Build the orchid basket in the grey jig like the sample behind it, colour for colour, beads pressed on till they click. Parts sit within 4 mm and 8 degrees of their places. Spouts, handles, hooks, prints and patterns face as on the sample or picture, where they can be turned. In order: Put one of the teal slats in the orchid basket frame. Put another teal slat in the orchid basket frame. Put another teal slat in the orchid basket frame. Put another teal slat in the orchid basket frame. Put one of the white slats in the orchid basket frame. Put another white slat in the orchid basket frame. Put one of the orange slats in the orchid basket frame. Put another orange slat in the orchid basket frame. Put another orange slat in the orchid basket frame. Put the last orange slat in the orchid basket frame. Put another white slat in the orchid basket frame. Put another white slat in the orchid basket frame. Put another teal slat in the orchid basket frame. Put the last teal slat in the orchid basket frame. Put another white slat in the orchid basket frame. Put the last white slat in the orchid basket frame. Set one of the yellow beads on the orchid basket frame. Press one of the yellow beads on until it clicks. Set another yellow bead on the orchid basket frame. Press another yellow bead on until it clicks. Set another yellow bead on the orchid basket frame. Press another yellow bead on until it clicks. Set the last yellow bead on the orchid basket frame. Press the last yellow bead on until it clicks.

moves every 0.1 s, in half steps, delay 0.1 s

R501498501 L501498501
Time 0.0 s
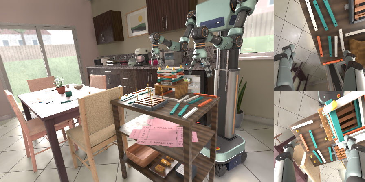C515 R541532585500600500544500410126t500425646i512574647m488574647e609500619 L593542478500600500456500590126t500575645i512426647m488426647e663501513

R500486500498500504500 L514506495497496503500
R496468498495500510500 L535516485494492508500
R490444495491500517500 L559522482494490508500
R486424491488500522500 L577522484495490507500
R486424491489500524500 L590522492496490504500
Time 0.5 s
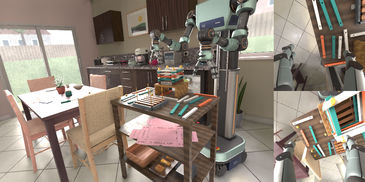C515 R539524584491599495544500410126t500425646i512574647m488574647e609500619 L602546474496600496451501587126t500575645i512426647m488426647e672505512

R488438492491500519500t500501500i500499500m500499500 L595518500496492501500
R489458497495500513500t500509500i500491500m500491500 L600512509497494500500
R496482501497500506500t500512500i500488500m500488500 L603506518497496500500
R501496501t500511500i500489500m500489500 L599500529499498499500
Rt500508499i500490499m500490499 L596494540500502497500
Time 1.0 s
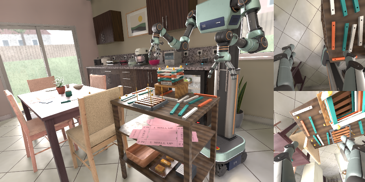C515 R536512582479597489544500410111t500435646i512563647m488563647e609499618 L629550476495600492446504584126t500575645i512426647m488426647e701508510

Rt500506500i500489500m500489500 L594488547502506496500
Rt500506500i500489500m500489500 L589484554503506494500
Rt500506500i500488500m500488500 L581480559504508496500
Rt500507500i500489500m500489500 L573478563507510496500
Rt500508500i500489500m500489500 L568478563509510495500
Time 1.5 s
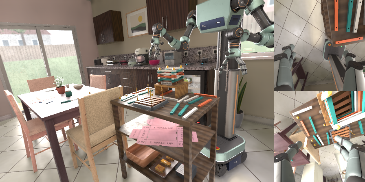C515 R536512582479597489544500410085t500445646i512547647m488547647e609499618 L652546490497600495451503587126t500575645i512426647m488426647e729501508

Rt500509500i500488500m500488500 L558478558509510495500
Rt500509500i500488500m500488500 L540482542507506496500
Rt500509500i500488500m500488500 L517492519503502497500
Rt500508500i500488500m500488500
Rt500511500i500487500m500487500
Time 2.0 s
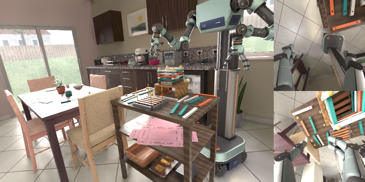C515 R536512582479597489544500410055t500458646i512530647m488530647e609499618 L663542501500600500456500590126t500575645i512426647m488426647e742493505

Rt500512500i500494500m500494500
Rt500512500i500494500m500494500
Rt500513500
R504496504t500503499i500496499m500496499 L504496502
Rt500510497i500491497m500491497
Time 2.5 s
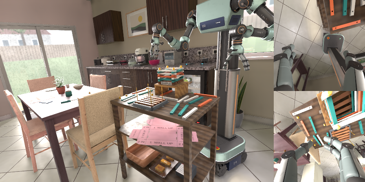C515 R536512582479597489544500410027t500476646i512519647m488519647e609499618 L663542501500600500456500590126t500575645i512426647m488426647e742493505

Rt500503499i500498499m500498499
Rt500509498i500496499m500496499
Rt500500501i500504501m500504501
B500501500
Ri500504501m500504501 B498506498
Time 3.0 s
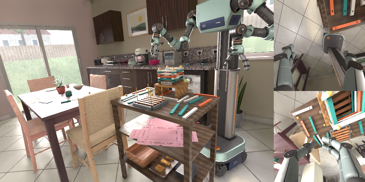C515 R536512583479597489544500410017t500482644i512516646m488516646e609499618 L663542501500600500456500590126t500575645i512426647m488426647e742493505

Rt500499501 B495515495
B492526492
B489536489
B487544487
B485551484
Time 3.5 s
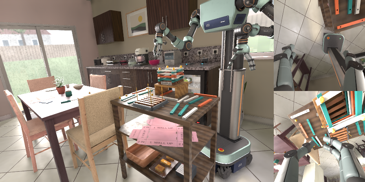C515 R544512578479597489541499409021t500480646i512518646m488518646e617499612 L669542493501600500458501591126t500575645i512426647m488426647e747493496

B483557482
B482561481
L500498503 B482564481
R503498500 B482564480
B482562481
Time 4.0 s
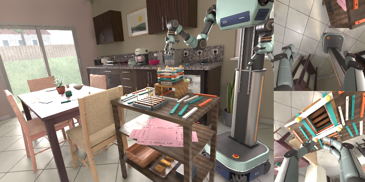C515 R566512562478597491535499406021t500480646i512518646m488518646e639499592 L684542468500600500465500594126t500575645i512426647m488426647e762493468

B483559482
B484555483
B485549484
R498500507500500500500 B487542487
B490534490
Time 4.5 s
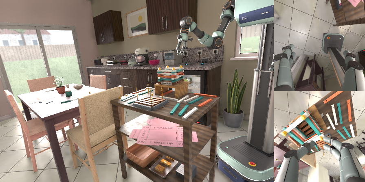C515 R586512546477597493529500404021t500480646i512518646m488518646e661499571 L697542444500600500471500596126t500575645i512426647m488426647e774493438

B493524493
B495515495
hold
B501503497
B504508495
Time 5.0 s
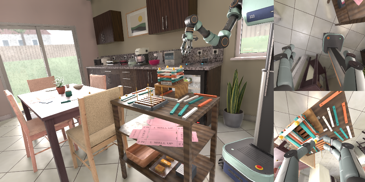C515 R591512540477597494527500404021t500480646i512518646m488518646e668499563 L701542437500600500473500596126t500575645i512426647m488426647e779493428

B506515491
B507521488
B509527484
B511532481
B514537478
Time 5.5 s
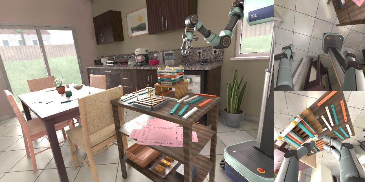C515 R591512537477597494522500403021t500480646i512518646m488518646e669499556 L696542428500600500477500597126t500575645i512426647m488426647e774493417

B515541475
B517544473
B519548470
B520553468
B521557465
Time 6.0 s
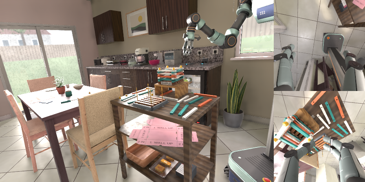C515 R589512527476597497512500401021t500480646i512518646m488518646e669499539 L682542408500600500488500599126t500575645i512426647m488426647e760493390

B523559464
B524560463
B525564461
B525565460
B526568458
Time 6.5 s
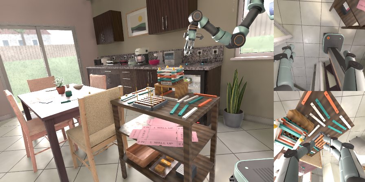C515 R586512513476597500498500400021t500480646i512518646m488518646e667499514 L661542382500600500502500600126t500575645i512426647m488426647e736493354

B527568457
B526567459
B527568459
B526567459
B526566459
